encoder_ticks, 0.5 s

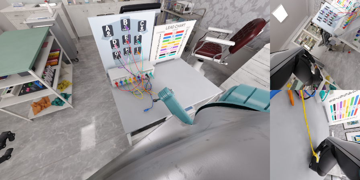R joints -12 13 13 113 -30 -87 30, 271 -491 -1, -40 -35 -85, 65 -76 1, 2, tips 17 35 106, 18 59 107, 7 44 67. L joints -9 21 29 128 63 -61 -45, 429 338 182, 55 -6 -83, -71 50 -50, 13, tips 18 -27 107, 17 -67 108, 7 -43 74. Torso joints 349. Base. Head -33 52. Camera 117 -41 598, 51 -34 -79, -55 -84 0
1914,2196,2192,3333,1705,1062,2393,2,17,35,106,18,59,107,7,44,67,1947,2281,2379,3504,2768,1357,1531,13,18,-27,107,17,-67,108,7,-43,74,349,0,0,2048,1669,2640

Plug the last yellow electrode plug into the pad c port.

1872,2286,2269,3514,1894,1029,2214,0,19,45,101,21,48,102,7,45,62,1947,2281,2379,3504,2768,1357,1531,12,18,-27,107,17,-67,108,7,-43,74,349,0,0,2048,1670,2640
